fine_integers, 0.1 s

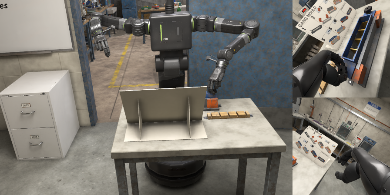R 361 -399 347, 37 26 -89, 89 16 42, 27, tips 14 26 125, 23 68 126, 6 67 125, -10 40 66, -21 39 59. L 436 226 104, 0 1 -100, -78 62 1, 23, tips 17 -27 124, 24 -65 125, 6 -66 125, -10 -43 56, -22 -42 51. Base. Camera 1993 -87 765, -91 -6 -40, -3 100 -7
36060,-39888,34683,18346,22884,6781,2652,1446,2595,12456,2311,6781,12590,616,6713,12508,-965,4025,6567,-2120,3945,5904,43618,22596,10409,-13630,28235,153,2316,1692,-2719,12370,2411,-6516,12508,576,-6554,12525,-1050,-4293,5591,-2183,-4154,5111,0,0,0

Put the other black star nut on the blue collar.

36058,-39878,34683,18351,22883,6787,2703,1460,2602,12457,2318,6824,12531,542,6738,12557,-969,4021,6482,-2098,3940,5910,43694,22686,10382,-9692,29796,147,852,1559,-4410,11872,2244,-5617,12236,577,-5676,12224,-1073,-4328,5564,-2137,-4152,5116,-3,7,1
